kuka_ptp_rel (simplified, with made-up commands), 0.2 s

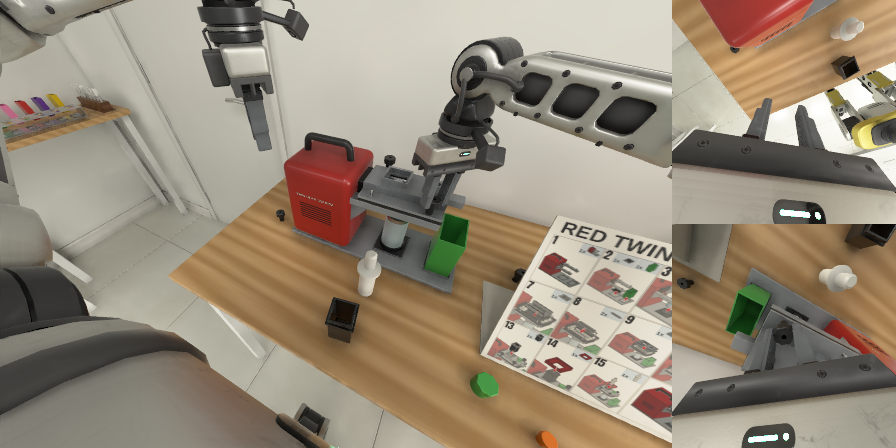R joints 97 5 -90 67 -84 94 -159, 498 14 242, 0 0 -100, -65 76 0, 25. L joints 132 63 -108 107 -66 104 4, 380 300 356, 0 0 -100, -64 -76 0, 34. Torso joints 437. Base. Head 26 45. Camera 113 36 512, 64 31 -71, 44 -90 0

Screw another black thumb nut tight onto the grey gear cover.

R: PTP_REL {A1 1.02, A2 -0.12, A3 -1.77, A4 -0.17, A5 1.60, A6 -1.02, A7 21.49}
R: GRIP(0.4)
L: PTP_REL {A1 -0.05, A2 0.03, A3 -0.03, A4 0.03, A5 -0.04, A6 -0.06, A7 -0.01}
